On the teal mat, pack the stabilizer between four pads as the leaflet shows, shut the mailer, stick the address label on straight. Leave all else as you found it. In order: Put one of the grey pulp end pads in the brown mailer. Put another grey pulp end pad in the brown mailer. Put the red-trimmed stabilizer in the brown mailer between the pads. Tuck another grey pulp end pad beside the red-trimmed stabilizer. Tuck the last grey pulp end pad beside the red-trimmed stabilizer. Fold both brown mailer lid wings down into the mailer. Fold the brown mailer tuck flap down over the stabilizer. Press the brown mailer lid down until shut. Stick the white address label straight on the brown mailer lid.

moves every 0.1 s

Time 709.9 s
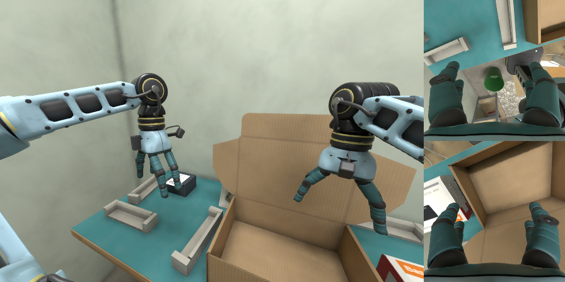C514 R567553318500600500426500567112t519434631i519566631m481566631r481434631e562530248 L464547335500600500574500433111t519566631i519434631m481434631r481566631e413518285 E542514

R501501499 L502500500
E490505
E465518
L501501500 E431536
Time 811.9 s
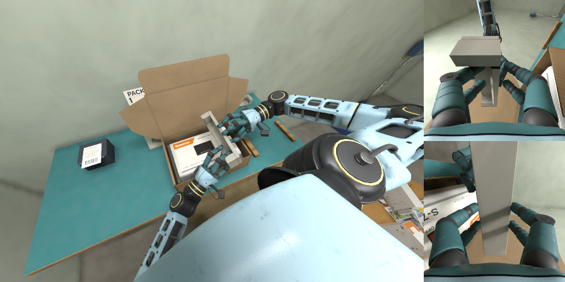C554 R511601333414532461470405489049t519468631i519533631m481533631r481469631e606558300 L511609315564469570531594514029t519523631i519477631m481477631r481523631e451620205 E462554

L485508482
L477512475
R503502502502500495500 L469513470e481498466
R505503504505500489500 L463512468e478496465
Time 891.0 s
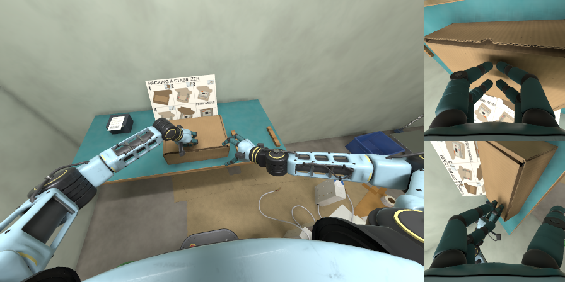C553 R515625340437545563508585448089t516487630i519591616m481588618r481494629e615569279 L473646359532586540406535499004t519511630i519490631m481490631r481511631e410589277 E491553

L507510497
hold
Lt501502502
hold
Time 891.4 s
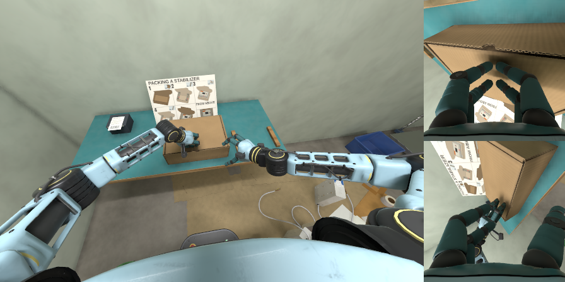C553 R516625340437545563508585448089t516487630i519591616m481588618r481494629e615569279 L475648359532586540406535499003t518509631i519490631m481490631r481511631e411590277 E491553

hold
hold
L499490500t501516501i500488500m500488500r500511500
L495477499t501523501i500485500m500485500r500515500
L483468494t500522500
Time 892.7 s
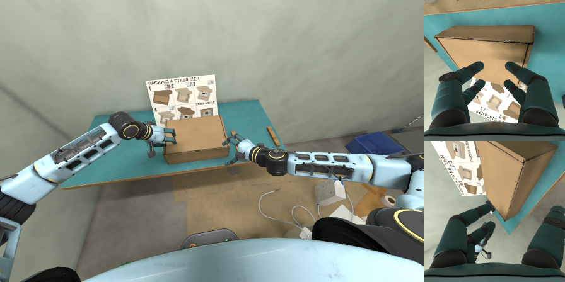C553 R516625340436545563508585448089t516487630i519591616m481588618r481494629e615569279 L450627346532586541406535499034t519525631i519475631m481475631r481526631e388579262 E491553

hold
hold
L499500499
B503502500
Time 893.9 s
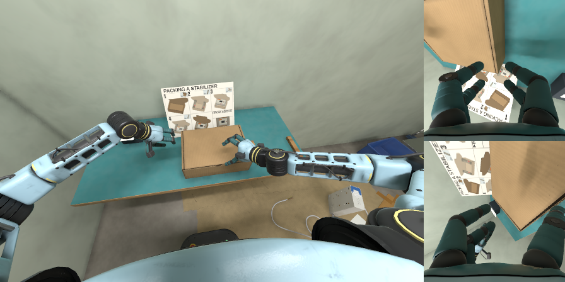C553 R517625339437545563509585448089t516487630i519591616m481588618r481494629e618569278 L450627346532586540407536499034t519525631i519475631m481475631r481526631e390578262 E491553

B528525500
B518516500
hold
hold
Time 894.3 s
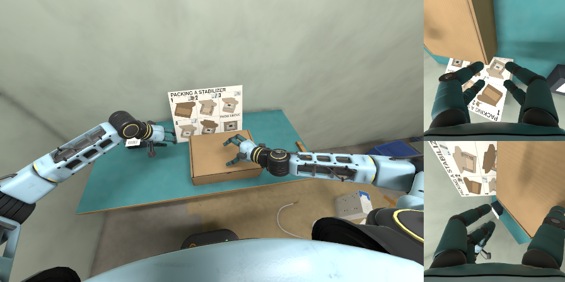C554 R518625339437545563508585448089t516487630i519591616m481588618r481494629e618569276 L452627346532586540407536499034t519525631i519475631m481475631r481526631e391578261 E491553

hold
hold
hold
hold
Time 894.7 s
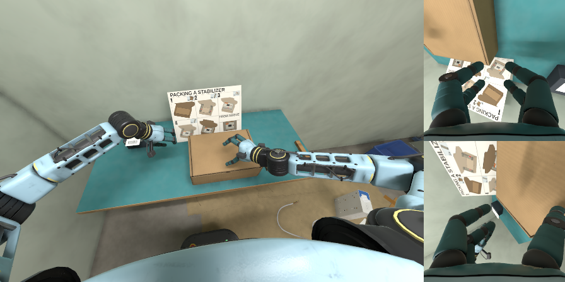C553 R517625340437545563508585448089t516487630i519591616m481588618r481494629e617569278 L451627346532586540406535499034t519525631i519475631m481475631r481526631e389579262 E491553

hold
hold
hold
hold
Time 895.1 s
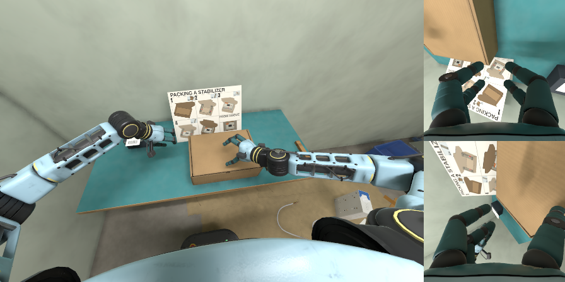C553 R517625340437545563508585448089t516487630i519591616m481588618r481494629e617569278 L451626346532586540406535499034t519525631i519475631m481475631r481526631e390579262 E491553

hold
hold
hold
E509499
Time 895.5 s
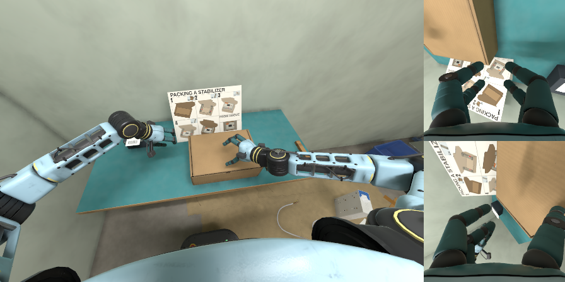C553 R517625340437545563508585448089t516487630i519591616m481588618r481494629e617569278 L451626346532586540406535499034t519525631i519475631m481475631r481526631e390579263 E491553

E533497
E565494
E589492
E596491
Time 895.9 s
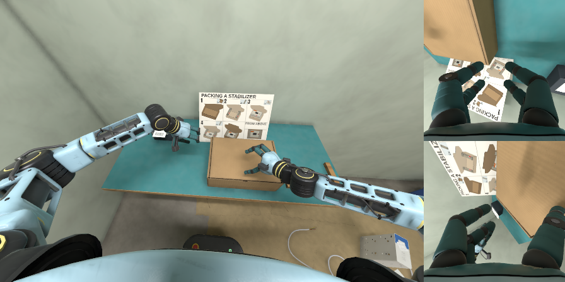C552 R546626330456545578494585448089t516487630i519591616m481588618r481494629e625569244 L484627355542586530410535525034t519525631i519475631m481475631r481526631e402579291 E507552

E580493
hold
hold
hold
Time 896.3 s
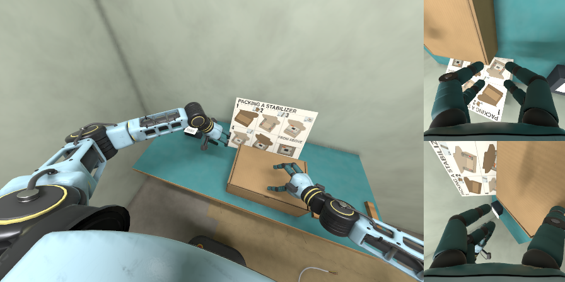C551 R566626318474545586482585450089t516487630i519591616m481588618r481494629e625570216 L511627355547586520417535544034t519525631i519475631m481475631r481526631e417579310 E520551

hold
hold
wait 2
L487503503509507507500
L473506508518515514500
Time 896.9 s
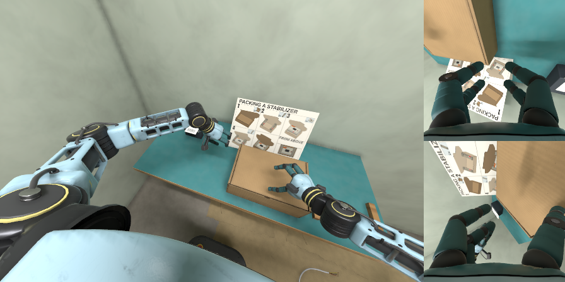C551 R566626317475545586482585450089t516487630i519591616m481588618r481494629e625570215 L510628355546586521418533546034t519525631i519475631m481475631r481526631e417579311 E520551

L463508512525520519500
L460509512526521520500
L460509512527521520500
L460509512527521521500
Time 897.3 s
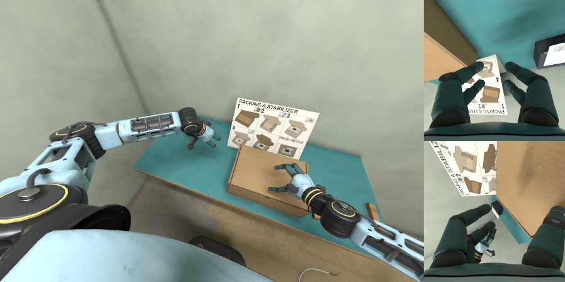C551 R566626317475545586482585450089t516487630i519591616m481588618r481494629e625570215 L498630360535587535427502568034t519525631i519475631m481475631r481526631e410576308 E520551

L459509512527522521500
L459509512526522521500
L459510512526521520500
L459510512527521520500
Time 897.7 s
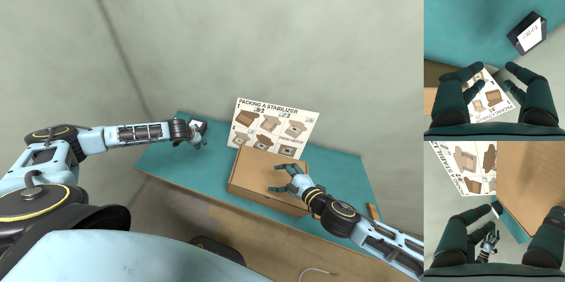C551 R567626317475545586482585450089t516487630i519591616m481588618r481494629e625570215 L482634366525578557455458579034t518525631i519475631m481475631r481526631e402573302 E520551

L459510512527521520500
L459510513527521521500
L460512514527521521500
L463516515526521520500
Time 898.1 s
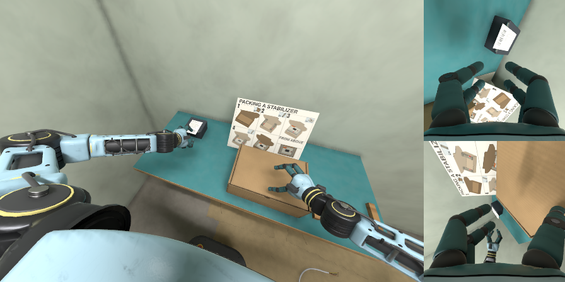C551 R567626317475545586482585450089t516487630i519591616m481588618r481494629e625570215 L469637370524565572484430569034t518525631i519475631m481475631r481526631e395570296 E520551

L469520517523519517500
L477526518519515514500
L488532520512509509500
L498538522
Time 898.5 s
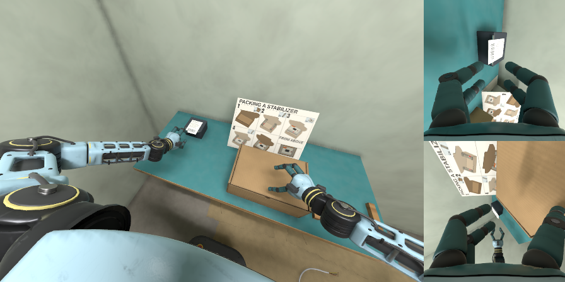C551 R567626317475545586482585450089t516487630i519591616m481588618r481494629e625570215 L458646378530549582515413547034t518525631i519475631m481475631r481526631e395574294 E520551

L506543526502501501500
L509544526
L508532518
hold
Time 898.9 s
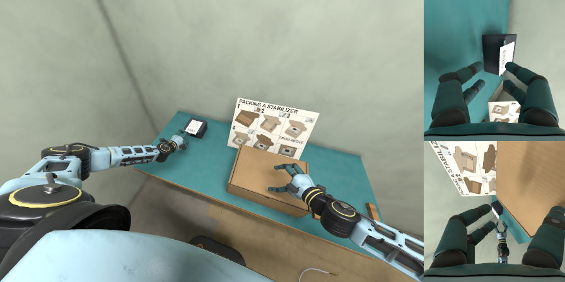C551 R567626317475545586482585450089t516487630i519591616m481588618r481494629e625570215 L460659386531548582517412545034t518525631i519475631m481475631r481526631e404585297 E520551

L502504501
hold
hold
L501499500
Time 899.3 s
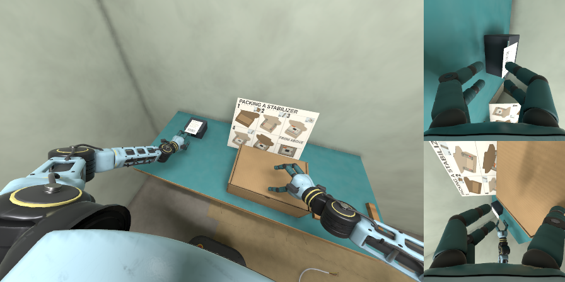C551 R567626317475545586482585450089t516487630i519591616m481588618r481494629e625570215 L460662387530548582517412545034t518525631i519475631m481475631r481526631e405586298 E520551

L503499504
L506499512
L509500519
L510500522
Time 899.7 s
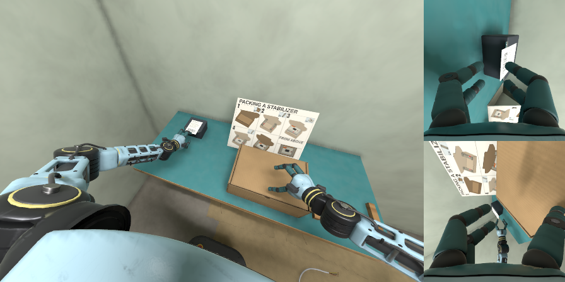C551 R567626317475545586482585450089t516487630i519591616m481588618r481494629e625570215 L462662391530548582516412545034t518525631i519475631m481475631r481526631e408587299 E520551

L510500523
L510500523
L508500519
hold
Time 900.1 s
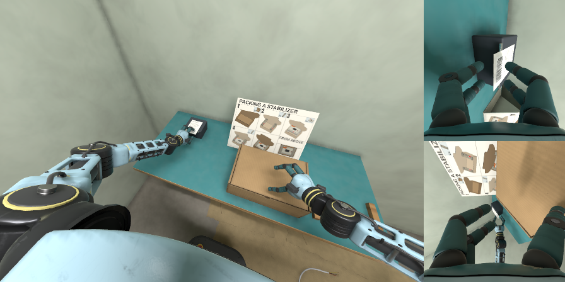C551 R567626317475545586482585450089t516487630i519591616m481588618r481494629e625570215 L465662399530548582516412545034t518525631i519475631m481475631r481526631e415590303 E520551

hold
hold
L501498499
hold
Lt500495500i500505500m500505500r500494500
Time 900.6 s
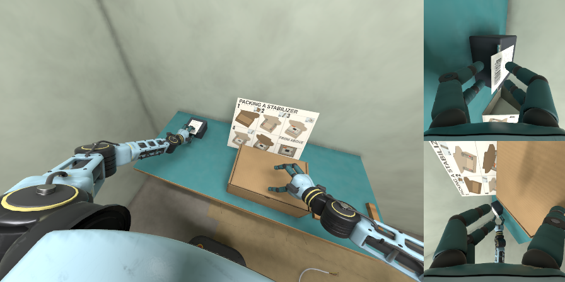C551 R567626317475545586482585450089t516487630i519591616m481588618r481494629e625570215 L465663401530548582516412546034t518525631i519475631m481475631r481526631e416590303 E520551

hold
Lt500494500i500505500m500505500
Lt500494500i500505500m500505500r500494500
Lt500494500i500505500m500505500r500494500
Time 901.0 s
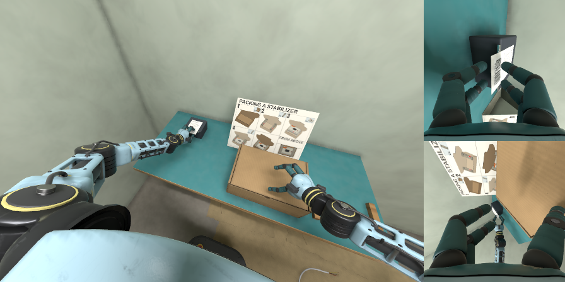C551 R567626317475545586482585450089t516487630i519591616m481588618r481494629e625570215 L465662401530548582516412546020t518518631i519481631m481481631r481519631e416590303 E520551

Lt500494500i500505500m500505500r500494500
Lt500494500i500505500m500505500r500494500
Lt500494500i500505500m500505500r500494500
Lt500494500i500505500m500505500r500494500
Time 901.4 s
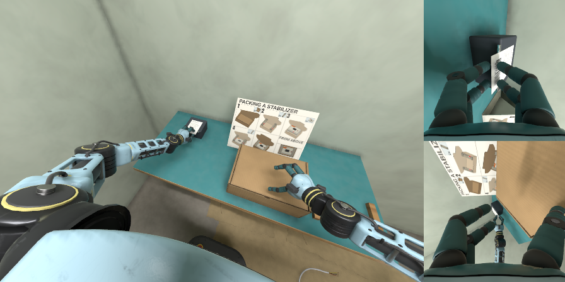C551 R567626317475545586482585450089t516487630i519591616m481588618r481494629e625570215 L465663401530548582516412546007t518511631i519486631m481486631r481512631e416590303 E520551

Lt500494500i500505500m500505500r500494500
Lt500494500i500505500m500505500r500494500
Lt500500499i500505500m500505500r500495500
Lt500501499i500505500m500505500r500499499
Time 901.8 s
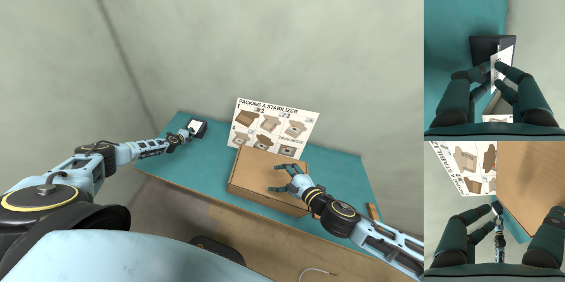C551 R567626317475545586482585450089t516487630i519591616m481588618r481494629e625570215 L465662401530548582516412545001t518508632i519491631m481491632r481508632e416590304 E520551

Lt500496498i500502499m500503499r500496498
Lt500490497i500507496m500508496r500489495
Lt500487495i500512493m500513493r500482491
Lt500487494i500515492m500515491r500481490
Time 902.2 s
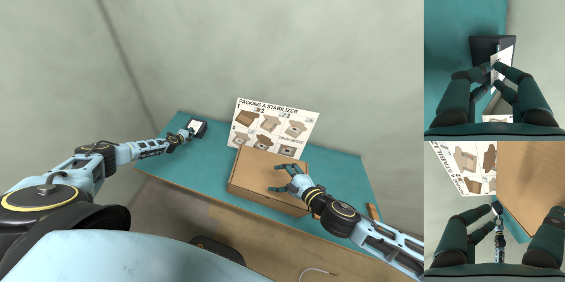C551 R567626317475545586482585450089t516487630i519591616m481588618r481494629e625570215 L465662401530548582516412545000t518506631i519492631m481492631r481506631e416590303 E520551

Lr500483492
L500499497t500489495m500515492r500484492
L499494494
L498489491
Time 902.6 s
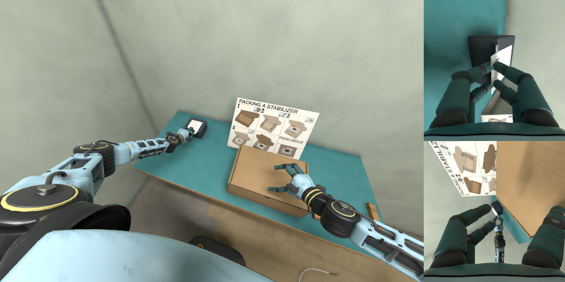C551 R566626317475545586482585450089t516487630i519591616m481588618r481494629e625570215 L465661400530548583516412545000t518505631i519493630m481493630r481505631e415589303 E520551

L497484487
L495480483
L495476485
L496473487
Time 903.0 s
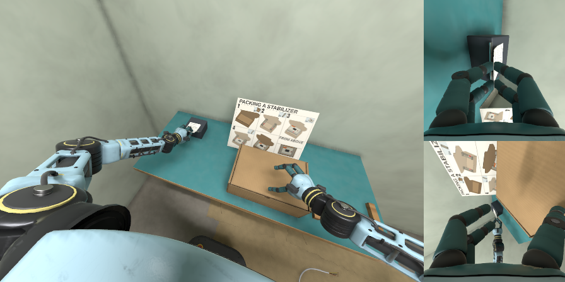C551 R567626317475545586482585450089t516487630i519591616m481588618r481494629e625570215 L464655396530548582516412546000t519504631i519493630m481494630r481505631e409584303 E520551

L496467485
L495460483
L494455480
L494453479500500500500
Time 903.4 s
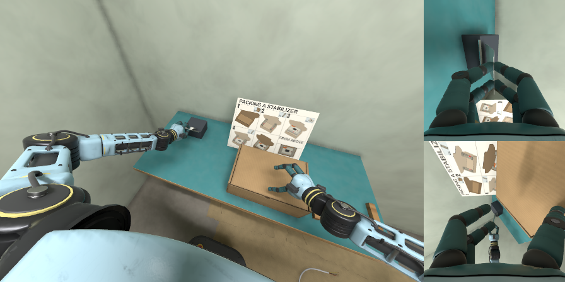C551 R567626317475545586482585450089t516487630i519591616m481588618r481494629e625570215 L461641390530549582516413546000t519504631i519493630m481494630r481505631e400575300 E520551

L494453480
L495456481
L497468487
hold
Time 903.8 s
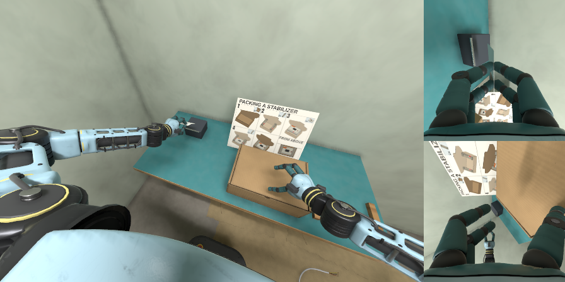C551 R567626317475545586482585450089t516487630i519591616m481588618r481494629e625570215 L459628384529549582516413546000t519504631i519493630m481494630r481505631e393566295 E520551

L500493498
hold
hold
hold
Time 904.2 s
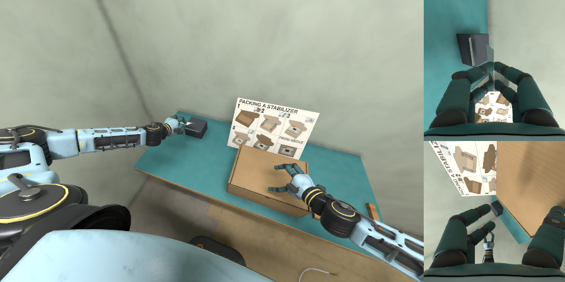C551 R567626317475545586482585450089t516487630i519591616m481588618r481494629e625570215 L459627384530549582516413546000t519504631i519493630m481494630r481505631e392565295 E520551

hold
L501499498
L501498497
L501496496
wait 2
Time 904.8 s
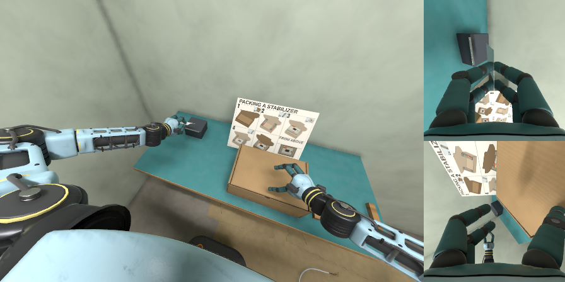C551 R567626317475545586482585450089t516487630i519591616m481588618r481494629e625570215 L459627383530549582516413546000t519504631i519493630m481494630r481505631e392565294 E520551

Li500514493m500513494r500484491
hold
hold
E496500
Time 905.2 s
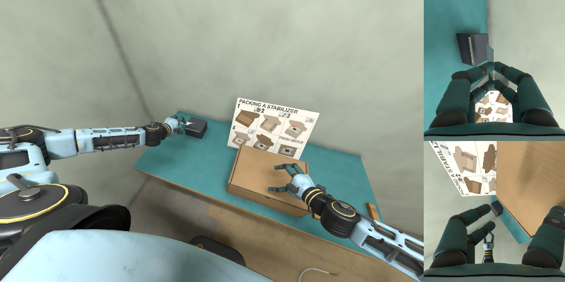C551 R567626317475545586482585450089t516487630i519591616m481588618r481494629e625570215 L459627383530549582516413546000t519504631i519493630m481493630r481505631e392565294 E520551

E477504
E446509
E413515
E392518
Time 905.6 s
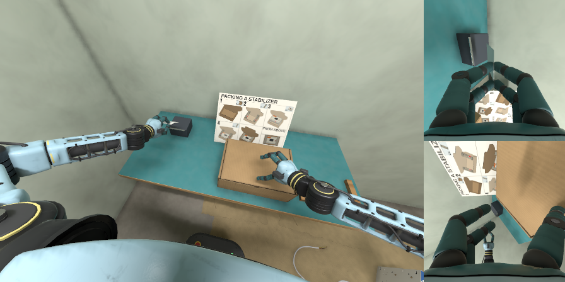C553 R549625329459545579492585448089t516487630i519591616m481588618r481494629e626569239 L432626374514549586507413548000t519504631i519493630m481493630r481505631e382564273 E509552

E389519
E405516
Lt500491495i500513493m500513494r500485491 E437511
Lt500492495i500512493m500512494r500486491
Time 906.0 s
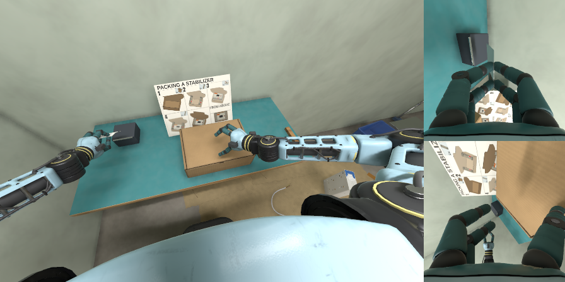C557 R505624342430545555514585449089t516487630i519591616m481588618r481494629e611568292 L379625334477549584487413547000t519504631i519493630m481493630r481505630e376563222 E485557

Lt500492496i500513493m500512493r500486492
Li500512493
Lt500493496r500486492
Li500511494m500511494r500487492
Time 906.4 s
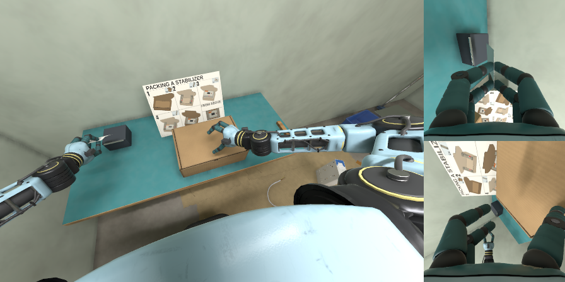C557 R500624342427545552516585450089t516487630i519591616m481588618r481494629e609568297 L375625329473549583485413546000t519505630i519493629m481493630r481505630e376563217 E482557

hold
Rt502502501i500487509m500485509r500495502 L503499499t500493497
R503500503497501497500t502503500i500463515m500466512 L519498501t500492497i500512494
R505499508493503493500t502503500m500468511r500496502 L540498504m500512494r500486493e501505512
